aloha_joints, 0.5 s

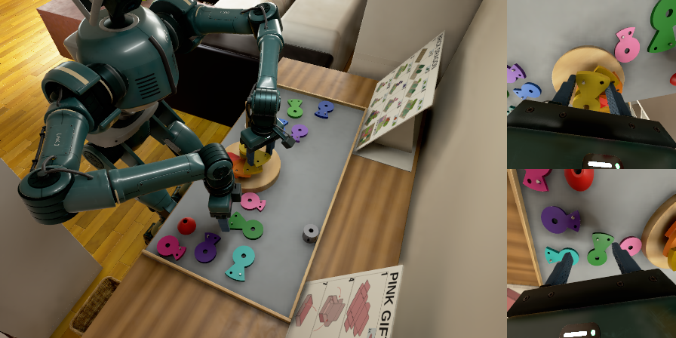R joints 104 53 -107 106 -85 79 -151, 460 -241 839, 5 2 -100, -39 92 0, 73. L joints 102 3 -104 75 -71 84 40, 461 -41 857, -7 3 -100, -49 -87 0, 55. Torso joints 270. Base. Camera 714 -606 1564, -27 57 -78, 90 43 -1
[1.789, 0.044, -1.813, 1.307, -1.241, 1.467, 0.695, 0.50, 1.807, 0.923, -1.870, 1.844, -1.486, 1.382, -2.643, 0.66, 0.270, 0.000, 0.000, 0.000]

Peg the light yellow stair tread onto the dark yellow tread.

[1.761, 0.042, -1.831, 1.310, -1.264, 1.437, 0.698, 0.42, 1.807, 0.923, -1.870, 1.844, -1.486, 1.382, -2.643, 0.66, 0.270, 0.000, 0.000, 0.000]
